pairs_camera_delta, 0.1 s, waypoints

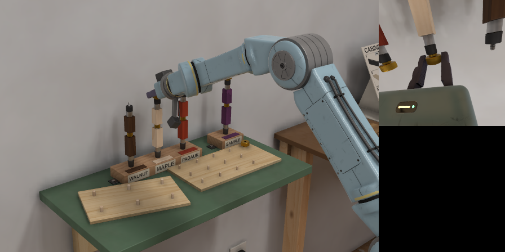R -98 -85 1491, -58 16 80, -76 25 -60, 29. Base. Camera 1598, 1 -92 -39

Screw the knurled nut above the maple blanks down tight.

position x=-23 y=+0 z=+16 rotation rx=-0.4 ry=+0.7 rz=-0.7 | base forward=+0 left=+0 turn_left=-0.1
